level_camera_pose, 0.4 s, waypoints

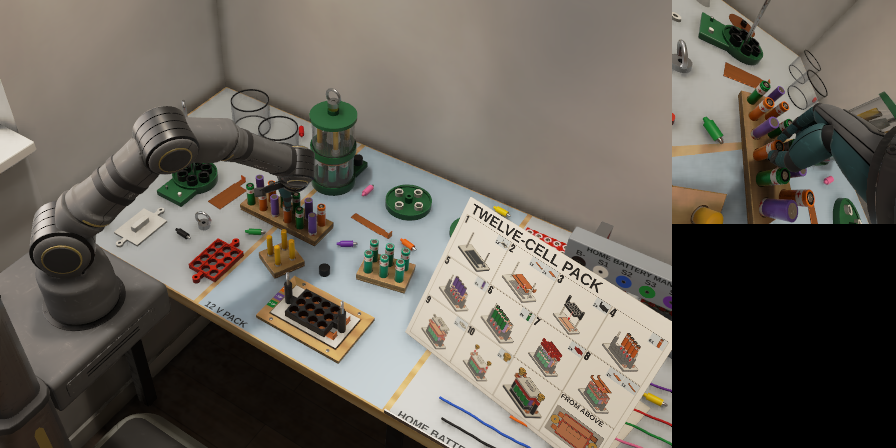R -103 1139 1251, -1 100 0, -19 0 98, 6, tips 13 26 104, 13 53 105, 5 36 57. Base. Camera 2029, 0 69 72, 100 0 0
R474785563499600500481500598006t500500500i500500500m500500500 B500500500

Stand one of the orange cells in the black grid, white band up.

R475764562500600500483500599000t500504499i500496499
